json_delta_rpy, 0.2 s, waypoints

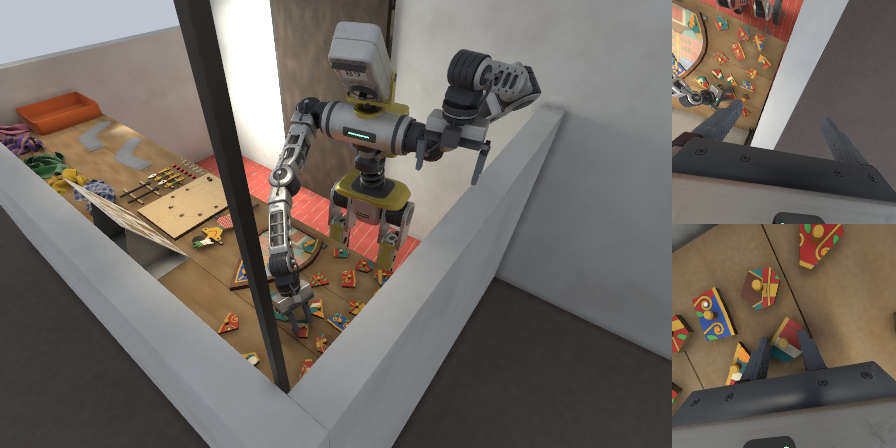R 585 61 32, 14 36 -92, 93 -37 0, 38. L 377 339 539, 0 0 -100, 0 100 0, 110. Base. Camera 1062 454 960, -65 -37 -66, -49 87 -1

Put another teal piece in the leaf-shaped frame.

{"right": {"position": {"x": -0.1, "y": 0.1, "z": -2.0}, "rotation": {"roll": 0.0, "pitch": 0.0, "yaw": -0.1}}, "left": {"position": {"x": 0.0, "y": 0.2, "z": -0.1}}}
